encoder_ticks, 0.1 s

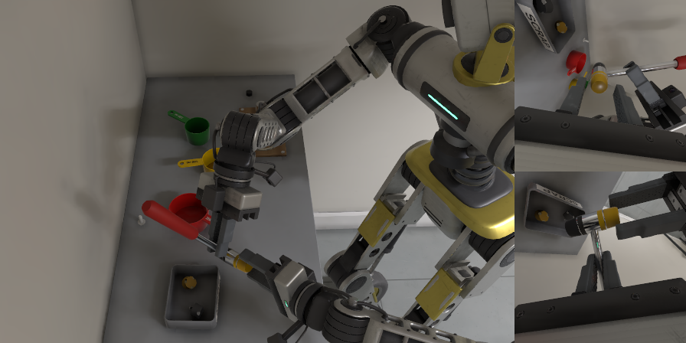R joints 53 9 -34 94 39 -97 33, 552 -24 216, 43 36 -83, -28 92 26, 11. L joints 46 39 -55 96 -71 35 -138, 508 17 180, 29 -92 -26, 17 -22 96, 43. Torso joints 402. Base. Camera 749 478 991, -33 -59 -73, -88 48 0
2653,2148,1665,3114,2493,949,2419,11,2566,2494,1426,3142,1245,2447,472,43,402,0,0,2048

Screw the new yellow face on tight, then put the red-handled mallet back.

2651,2150,1667,3120,2493,949,2422,0,2537,2560,1469,3183,1289,2475,448,45,402,0,0,2048
